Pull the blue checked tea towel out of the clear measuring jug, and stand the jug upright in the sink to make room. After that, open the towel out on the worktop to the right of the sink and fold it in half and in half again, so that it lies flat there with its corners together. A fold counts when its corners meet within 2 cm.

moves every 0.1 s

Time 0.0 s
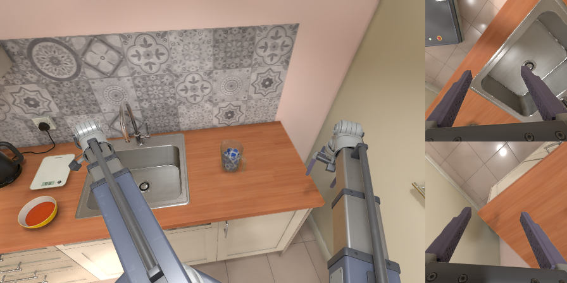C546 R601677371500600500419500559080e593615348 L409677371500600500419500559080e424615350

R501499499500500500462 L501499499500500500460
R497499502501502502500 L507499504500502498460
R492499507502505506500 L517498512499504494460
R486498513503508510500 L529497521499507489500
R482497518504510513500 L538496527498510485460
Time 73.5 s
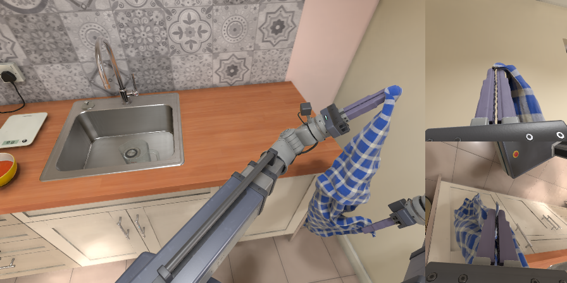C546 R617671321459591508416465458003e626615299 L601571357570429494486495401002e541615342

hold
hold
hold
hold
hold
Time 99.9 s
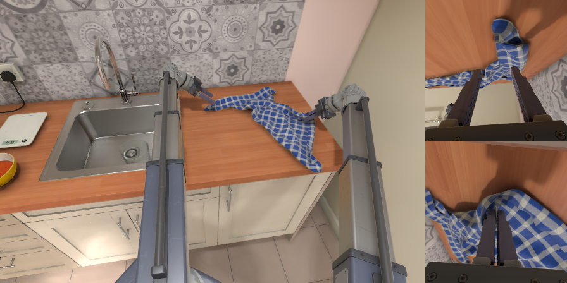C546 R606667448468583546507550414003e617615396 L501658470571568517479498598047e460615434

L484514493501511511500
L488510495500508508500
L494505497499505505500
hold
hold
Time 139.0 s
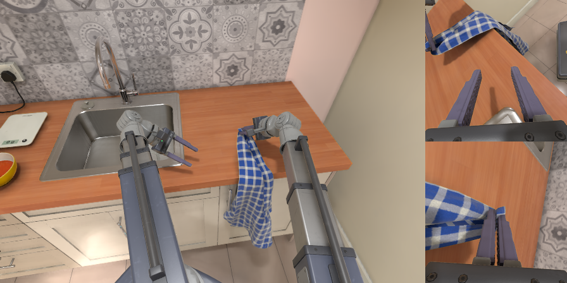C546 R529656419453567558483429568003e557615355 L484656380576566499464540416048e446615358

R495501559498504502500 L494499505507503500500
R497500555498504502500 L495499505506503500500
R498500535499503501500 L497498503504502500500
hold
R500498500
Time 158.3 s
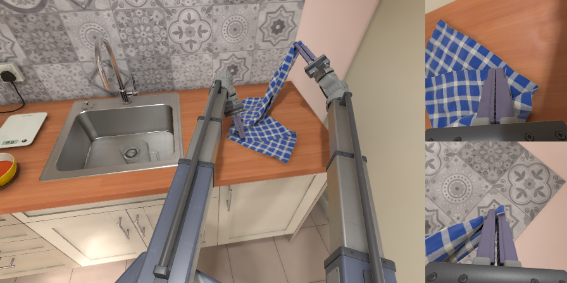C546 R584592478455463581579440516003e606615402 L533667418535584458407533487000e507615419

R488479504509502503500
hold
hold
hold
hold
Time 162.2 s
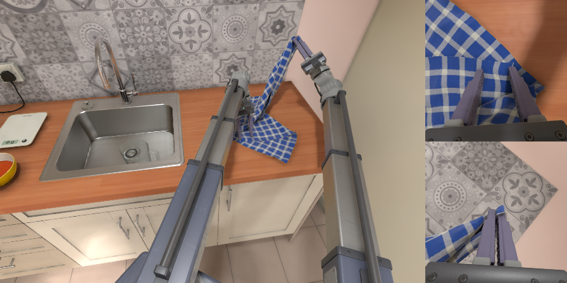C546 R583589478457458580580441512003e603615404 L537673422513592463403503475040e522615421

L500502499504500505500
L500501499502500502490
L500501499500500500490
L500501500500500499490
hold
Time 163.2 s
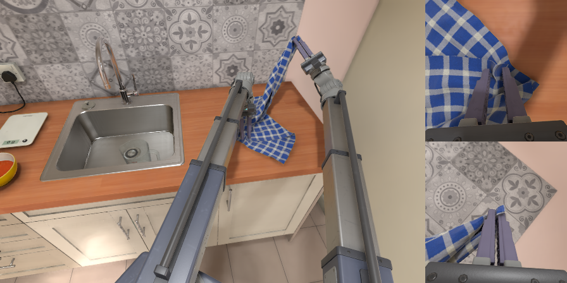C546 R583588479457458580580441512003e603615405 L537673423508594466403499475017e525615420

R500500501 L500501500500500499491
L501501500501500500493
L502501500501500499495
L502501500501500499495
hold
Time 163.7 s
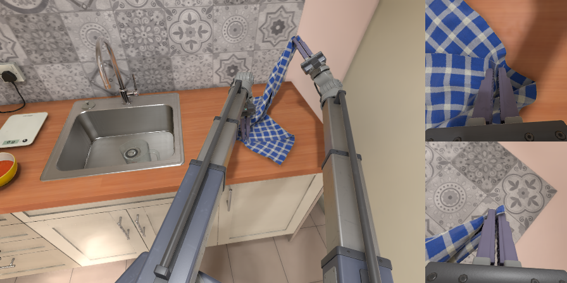C546 R583588479457457580580441512003e603615405 L536673423508594466403499475007e524615420

hold
hold
L502500500500501496500
L503499500499502493500
L503497499499503489500
L502495498500503487500
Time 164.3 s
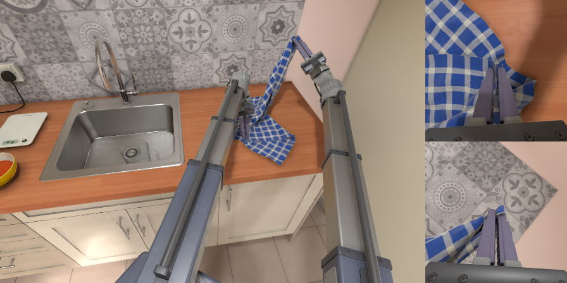C546 R583588478457458580580441512003e603615404 L537673422516592465403508478006e521615420

L501492496501504484500
L500489494501505481500
L500486492501505480500
L499485492502505480500
L499484492504505481500
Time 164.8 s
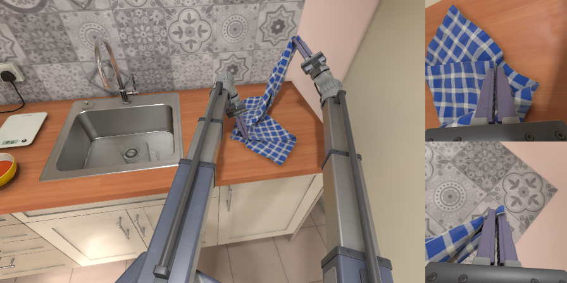C546 R583588478457458580580441512003e602615404 L536667419541584465409539487003e508615417

L499483492505505481500
L498482492505505481500
L499481492506505482500
L499481492507504482500
L499481492508503483500
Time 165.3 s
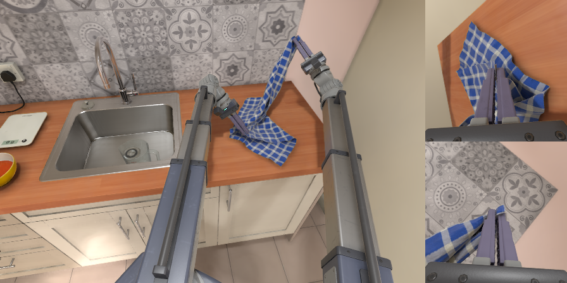C546 R583588478457458580580441512003e602615404 L536659416564571469426567500003e495615411

L499483494507503486500
L499486495505502490500
L500492497503501494500
L500496498501500498500
hold
hold
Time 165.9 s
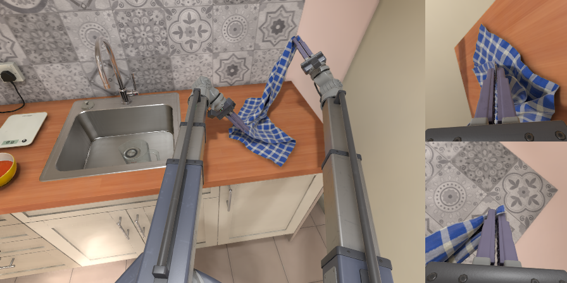C546 R583588478457458580580441512003e602615404 L535655415571564472434575506003e489615407

hold
R507497493500499501500 L502492494501502496500
R514495487500497503500 L504485489502503491500
R521494481501495504500 L505477484503505486500
R525493477501494504500 L506472480503505483500
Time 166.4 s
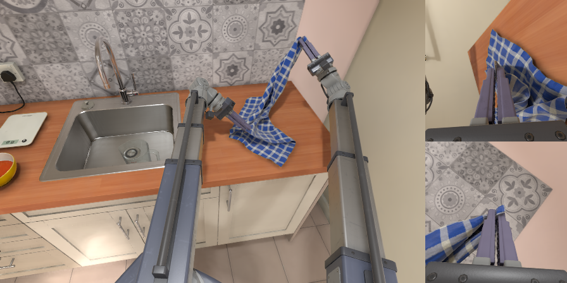C546 R589587473455456577581444516003e607615402 L537649410578554470446583511003e487615405

R528493475501494505500 L507470479504505482500
R527493474500493505500 L507468479504505482500
R527493474500493505500 L506467479504505481500
R527493473500493505500 L505466479505504481500
R527493470501493505500 L503467478506503481500
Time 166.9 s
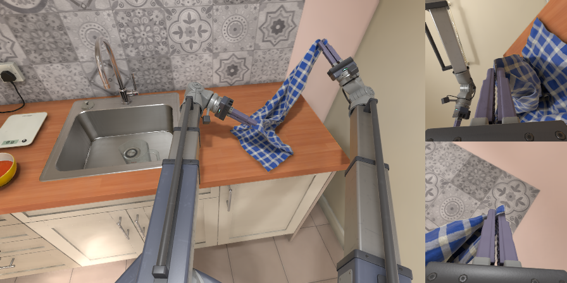C546 R602585461450452572584451526003e622615393 L540634400589530466476595521003e484615397

R527493468501494504500 L502467477506503481500
R528494465500494504500 L501466477506503481500
R528494464500493504500 L500466477506502481500
R527494462500493504500 L499467476507501482500
R527494461500494504500 L498467476507501482500
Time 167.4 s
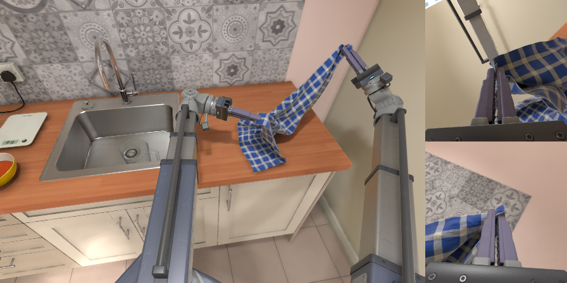C546 R616583443445448566583457535003e637615381 L540618389594505465508594533003e481615386

R528494458500494504500 L496467475508501482500
R527495457500493503500 L495467475508500482500
R527495455500493503500 L495468475508499482500
R527495455500494503500 L494468475507499482500
R526496454500494503500 L492468474508498482500
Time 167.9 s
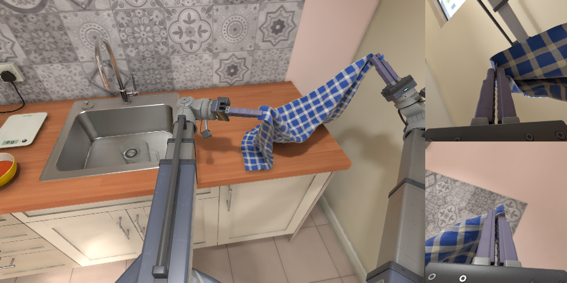C546 R630581421442445560581462545003e651615365 L537602377592480465535582546003e480615374

R526496452499493503500 L490469474508497482500
R525496450499493502500 L488470474508497482500
R525497449499494502500 L485471474507497483500
R523497448499494502500 L483473474507496484500
R522498447499494501500 L481474474507495484500
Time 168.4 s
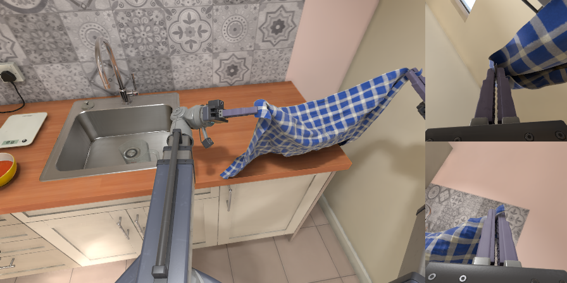C546 R643580395437444554577466554003e664615345 L530589364585458467553561559003e478615361

R521498446500494501500 L481476475507495484500
R520498449500495501500 L481478476506496485500
R516498457499495501500 L483481480505496488500
R511499468 L487486485503497491500
R506499483500498500500 L493492492
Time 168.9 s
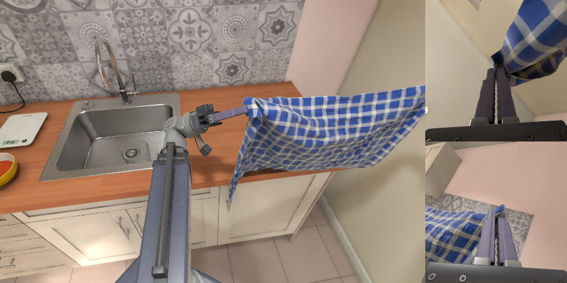C546 R651580374434444551573468560003e673615327 L522580354577445469559544567003e475615349

L498496497501500498500
hold
R500499500 L500499500
hold
hold
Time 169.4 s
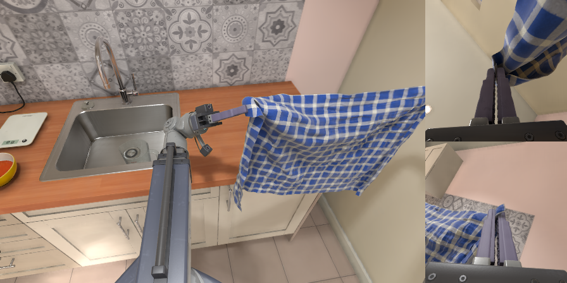C546 R652580374434444550573468560003e674615326 L522580354576444468560543567003e476615348

hold
R499499501 L499499500
hold
L500499500
L500499500
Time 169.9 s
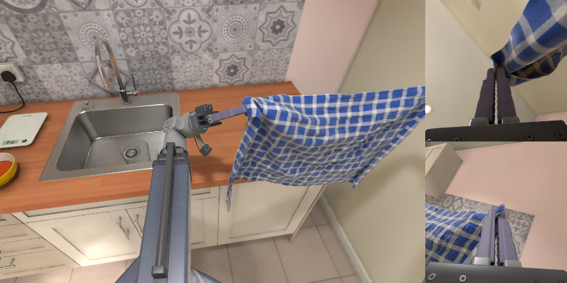C546 R651580374434444550573468560003e673615327 L522580354576444468560543567003e475615349

hold
hold
hold
hold
hold
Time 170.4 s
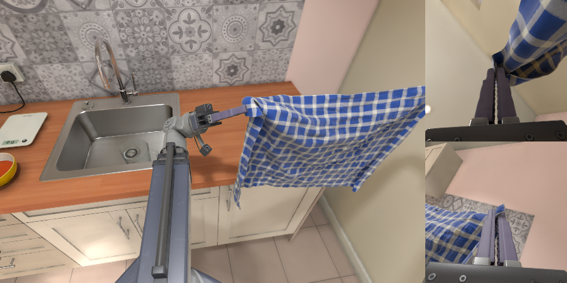C546 R651580374434444550573468560003e673615327 L522580354576444468560543567003e475615349

hold
R500504500500503497500 L501504500502498502500
R500509500500507493500 L502510501504496504500
R501515500499511489500 L503515501506494507500
R501519501499513486500 L504519501507493508500
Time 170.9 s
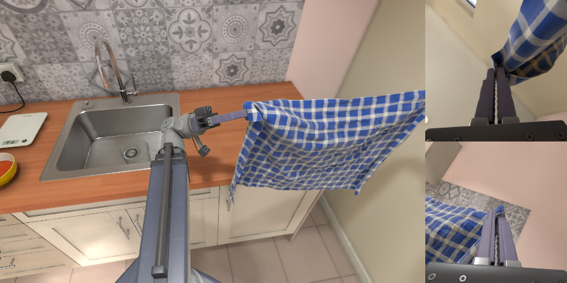C546 R652584375434451558575460552003e673615324 L523584354582452470553543573003e474615348

R501522501499513485500 L504521501508493509500
R501522501499513484500 L504522502508494510500
R501523501499513484500 L504523502507495510500
R501523501498513484500 L503524501506496511500
R500523501498513484500 L503524501506497511500
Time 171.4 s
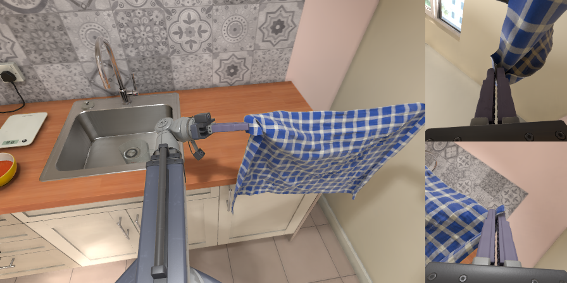C546 R652596375438470573572440536003e671615315 L525596355592470473538542583003e471615347

R500524501498513483500 L503524501505497511500
R499524500498512483500 L502523500505498510500
R499524500498511483500 L502524500505498510500
R499524500497510483500 L502524500504499511500
R499524500497510482500 L501525500504499511500
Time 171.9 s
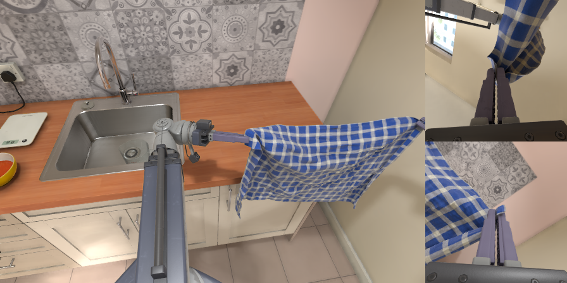C546 R652608376448490585557422525003e665615308 L526608356596490474528541587003e469615347

R498524499497509482500 L500524500504499511500
R498524499497508481500 L500524500503499511500
R497524499497507481500 L499523500503500511500
R497523499496506481500 L499523499503500510500
R496523499496506481500 L498522499502500510500
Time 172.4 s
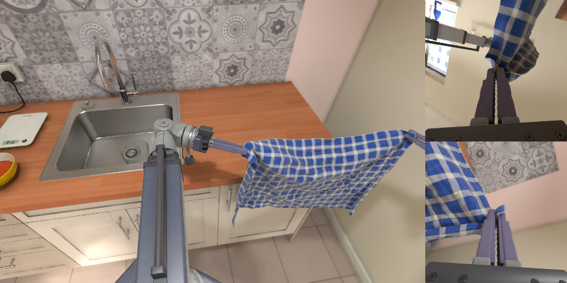C546 R651621375460509591532408523003e657615303 L526621356596509475519540589003e469615347

R496523499496505480500 L497522499502501510500
R496523499496504480500 L496522500502501510500
R497523499495503480500 L496523500502501511500
R496523499495502480500 L496522499502501511500
R495523499494501480500 L496521499501501510500
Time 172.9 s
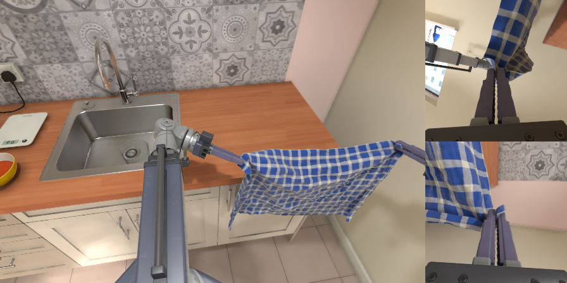C546 R648632375472528592500404529003e648615302 L524632355593527474514540590003e469615347

R495523499494501481500 L495520499501501510500
R495522499493500481500 L495521499501501510500
R495522499493499481500 L495521498501502511500
R495521499493498481500 L495520498501502511500
R495521498492497481500 L495520499501502510500
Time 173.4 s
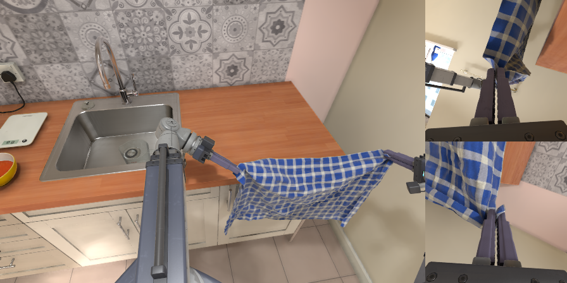C546 R646644375483546587468414539003e639615303 L521642355585544472509541591003e471615347

R494521498492497481500 L495519499501502511500
R494520499491496481500 L494519499500502511500
R495519498491495482500 L494518499500502511500
R495519498491494483500 L494518498500502511500
R494518498490494484500 L494517498500502511500
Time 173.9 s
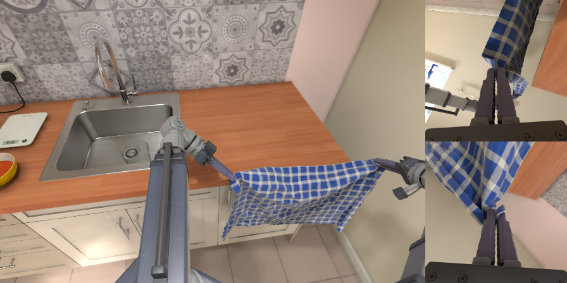C546 R643654374493562578440435547003e631615306 L518652354574559469504542591003e474615348

R494518499490493484500 L494517498500502511500
R494517498489492484500 L494517499500502511500
R494517498489491485500 L494516498500502511500
R494516498489491485500 L494516498500502512500
R494515498488491486500 L494515498500502512500
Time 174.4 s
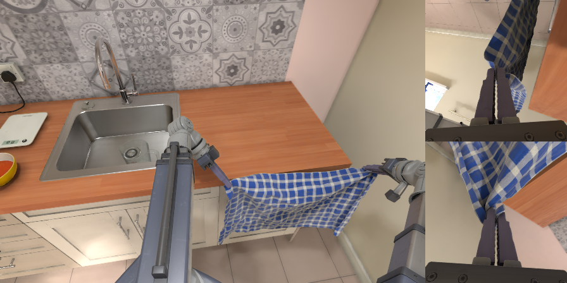C546 R640663373502576565419463546003e624615313 L515660353560573467499543590003e478615349

R494514498488490488500 L494514498500502512500
R494512498489490490500 L494512498501502510500
R496510498491490491500 L496510499502501508500
R497505499494485489500 L497506499
R499502500496479486500
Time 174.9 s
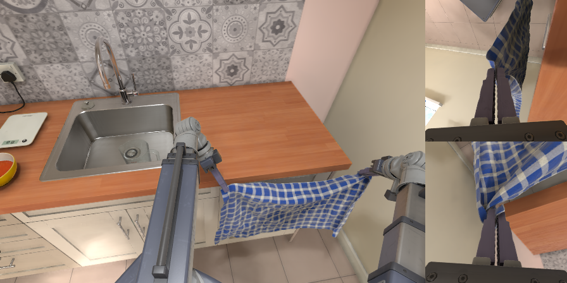C546 R638668373505585553406487530003e620615319 L513665353549581467495541591003e482615349

R500500499498470481500
R500499499498463477500 L500499500500500500500
R501499499498460475500
R500499500497462476500
R500499500498476484500
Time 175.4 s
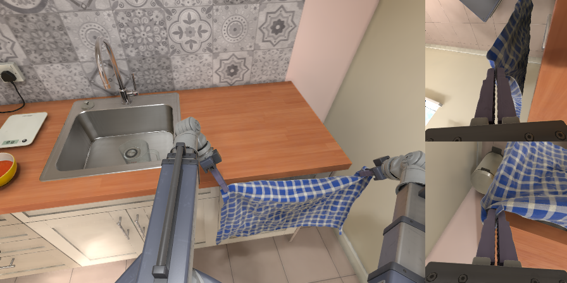C546 R638668373505585553408525470003e620615319 L513665353549581467495541591003e482615349

R500499500499490493500
R500499499500498499500
hold
hold
hold
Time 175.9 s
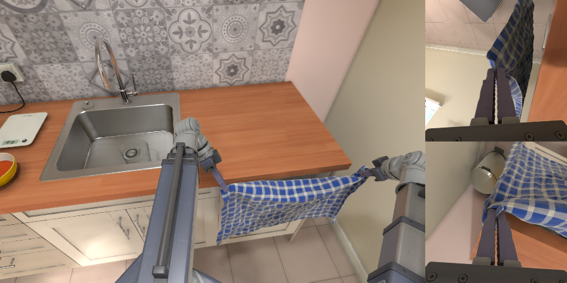C546 R638668372505585553410527466003e620615319 L513665353549581467495541591003e482615349

R501499500
hold
hold
hold
R500499500499484490500
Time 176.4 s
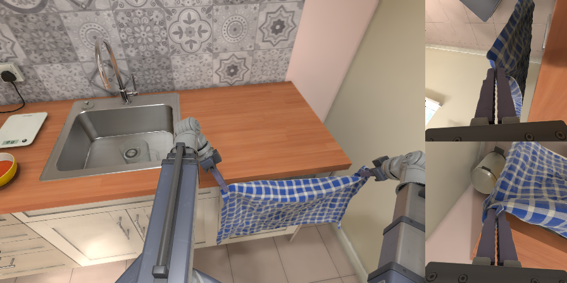C546 R638668373505585553411528464003e620615319 L513665353549581467495541591003e482615349

R500499500498469481500
R500499500498468480500
R500499499498475484500
R500499499499486491500
hold
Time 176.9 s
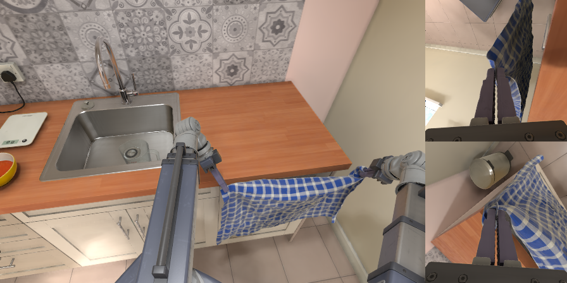C546 R638668372505585553443546432003e620615319 L513665353549581467495541591003e482615349

hold
hold
hold
hold
hold
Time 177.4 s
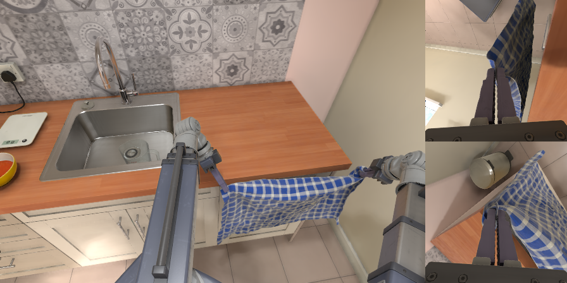C546 R638668372505585553443546432003e620615319 L513665353549581467495541591003e482615349

hold
hold
hold
hold
hold
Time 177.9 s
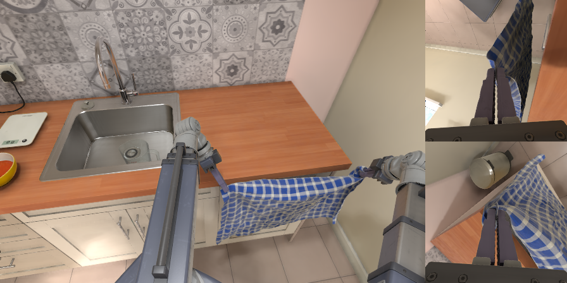C546 R638668372505585553443546432003e620615319 L513665353549581467495541591003e482615349

hold
hold
hold
hold
hold
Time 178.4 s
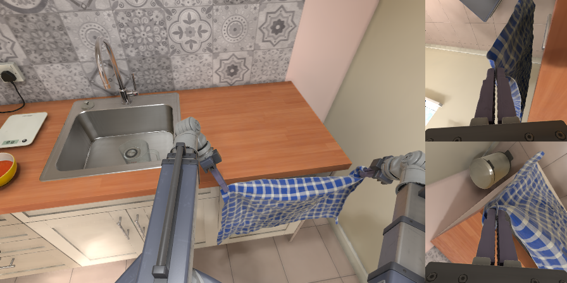C546 R638668372505585553443546432003e620615319 L513665353549581467495541591003e482615349

hold
hold
hold
hold
hold
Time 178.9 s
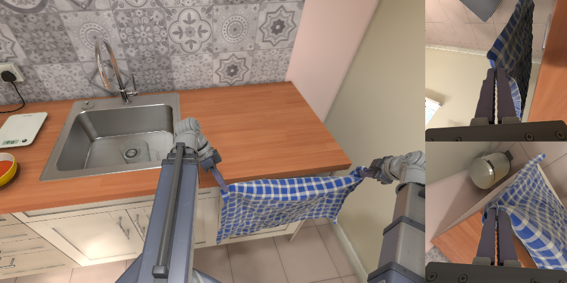C546 R638668372505585553443546432003e620615319 L513665353549581467495541591003e482615349

R500499500500504502500
R500499500501508505500
R500499500501512508500
R501499499501515510500
R501499499501516510500
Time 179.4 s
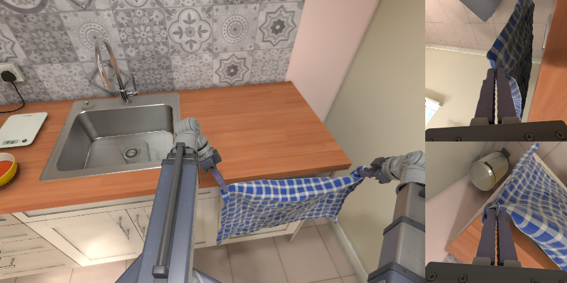C546 R638668372505585553426539445003e620615319 L513665353549581467495541591003e482615349

R500499500501516510500
R500499500501517510500
R500499500501517510500
R500499499501517510500
R500499500501516510500
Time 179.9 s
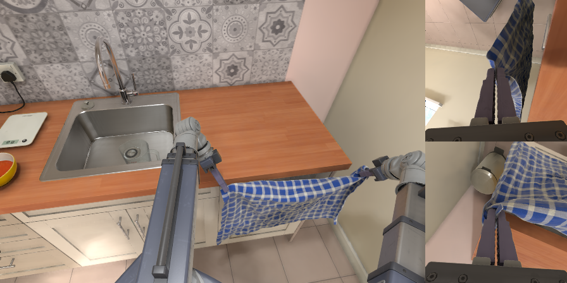C546 R638668372506585553408525470003e620615319 L513665353549581467495541591003e482615349

R500499500501516511500
R500499500501516511500
R500499499501517510500
R500499499501517510500
R500498500501517510500
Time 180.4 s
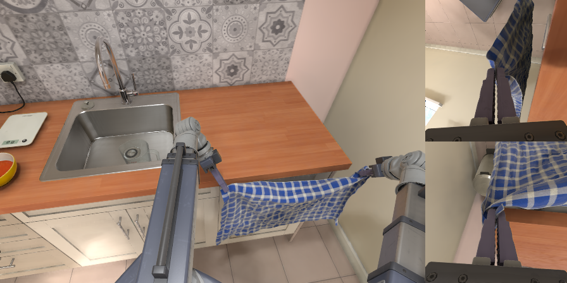C546 R638668372505585553400509496003e620615319 L513665353549581467495541591003e482615349

R501499500501516510500
R500499500501516510500
R500499499501517510500
R500499499501517510500
R500499500501515510500
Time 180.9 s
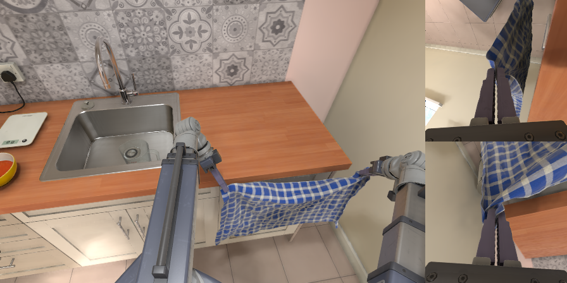C546 R638668372506585553405489528003e619615319 L513665353549581467495541591003e482615349

R500499500501513508500
R501499500501510506500
hold
R500499499
R500499499
hold
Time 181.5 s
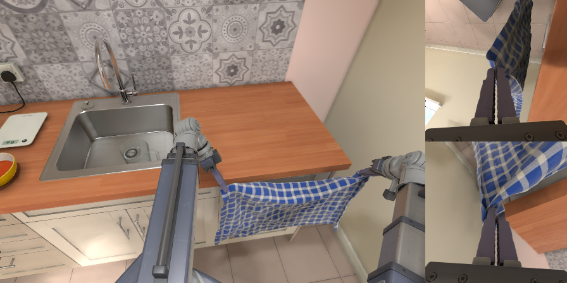C546 R638668372506585553409482538003e620615319 L513665353549581467495541591003e482615349

hold
hold
hold
hold
R500499500500501501500
hold
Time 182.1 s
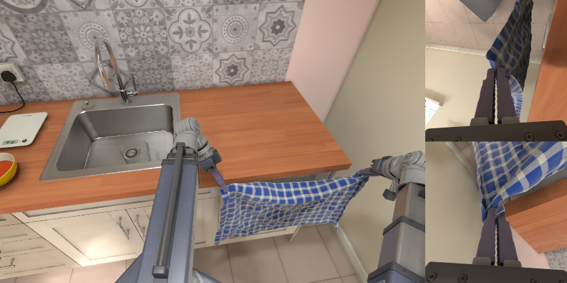C546 R638668373506585553409482538003e620615319 L513665353549581467495541591003e482615349

R500499500500500500500
hold
hold
R495495499504502502500 L494495503501499496500
R489490499508505505500 L487491507502498492500
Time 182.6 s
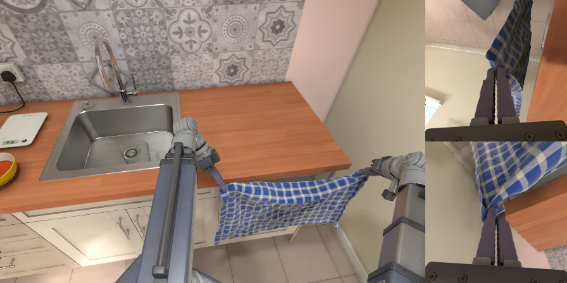C546 R636667373505583555411479539003e619615318 L511664354552579468495540591003e481615349

R483485499511508508500 L478487511504497487500
R480482500513509510500 L474483513506496485500
R479479500514508511500 L472481514508495484500
R479478500514508511500 L473480514510494484500
R478478500514507512500 L473479513511493485500
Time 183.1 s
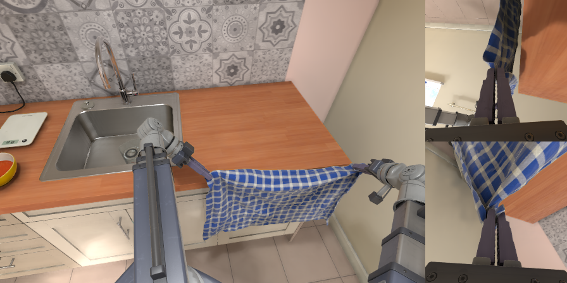C546 R626658373501569573423454544003e612615308 L498656361573566483497528596003e461615348

R477479501513506512500 L473479512512493486500
R478479502512505512500 L473478512513493486500
R478479502511505512500 L473477512514493487500
R482481501510504510500 L478480509512494490500
R486486500507503508500 L484485507508495493500
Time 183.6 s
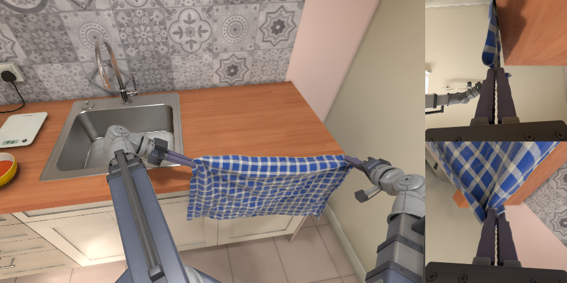C546 R616648373496554584437433539003e605615300 L485646366587550505490509599003e444615341

R493492501 L492491504504497496500
hold
hold
hold
R501499499500500500500
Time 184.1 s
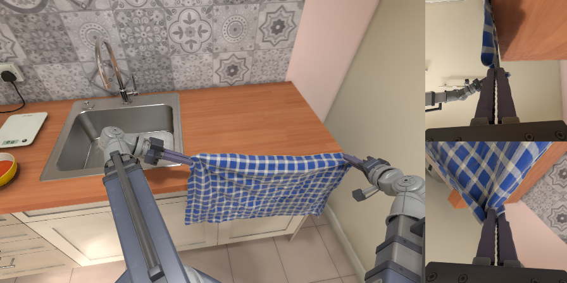C546 R614647374495552585439430539003e604615300 L484645367588548507488507599003e441615340

hold
L500500499
R500503500e500504500 L500504499e500504499
R500511500e500512500 L500511500e500512500
R500520500e500519501 L500520500e500519500
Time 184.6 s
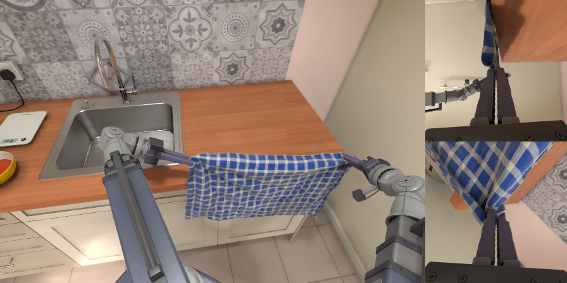C546 R614647373495552585439430539003e604615300 L484645367588548507488507599003e441615340

R501526500e501523501 L500526500e501523500
R501526500e501524501 L501527500e501524499
R500523500e500523500 L501523500e500523499
R500516499e500518499 L500515500501500499500e499518499
L500506499
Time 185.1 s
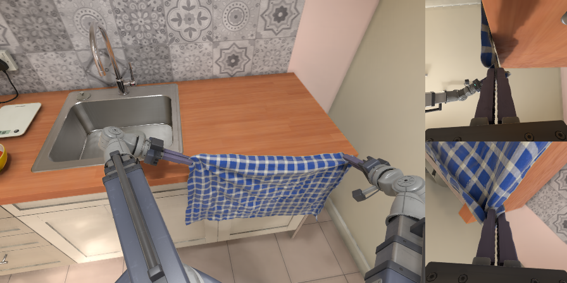C546 R614647373495552585439430539003e604614299 L484645367588548508488506599003e441614340

hold
hold
hold
hold
hold
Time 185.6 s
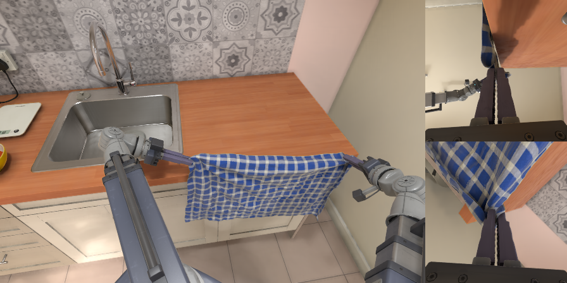C546 R614647373495552585439430539003e604615299 L484645367588548508488506599003e441615340

hold
hold
hold
hold
hold
